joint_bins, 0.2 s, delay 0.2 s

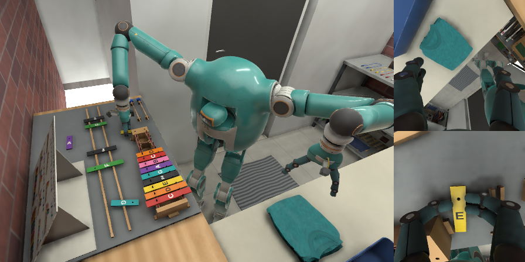R joints 48 117 -69 134 -95 48 -2, 259 -431 836, 1 0 -100, -77 -64 -1, 19, tips 0 -19 130, 12 17 130, -12 17 131. L joints 14 107 23 115 -66 101 -55, 339 402 1080, 0 0 -100, 0 -100 0, 126, tips 0 75 145, 12 -74 147, -12 -74 147. Torso joints 453. Base. Camera 929 256 1646, -70 -31 -65, -46 89 8

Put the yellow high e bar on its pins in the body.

128 127 129 124 131 129 125 8 128 128 128 128 128 128 128 128 128 128 128 128 128 128 128 128 255 128 128 128 128 128 128 128 128 128 128 128 128 128
